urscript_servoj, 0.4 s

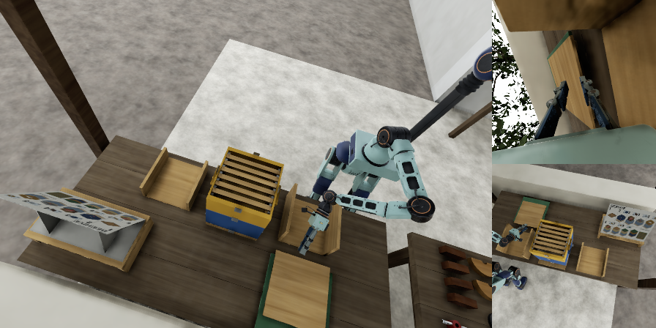R joints -20 89 -53 120 -9 -75 -35, 569 -244 85, 83 -19 -52, -53 0 -85, 30. Torso joints 363. Base. Camera 969 -592 1228, -55 -3 -83, -28 95 15
servoj([-0.3549, 1.5517, -0.9316, 2.0889, -0.1532, -1.3170, -0.6190])
rq_move(199)
set_torso([0.363])
set_base([0.000, 0.000, 0.0000])

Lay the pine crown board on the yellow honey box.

servoj([-0.3458, 1.5752, -0.9118, 2.0561, -0.1305, -1.3039, -0.6284])
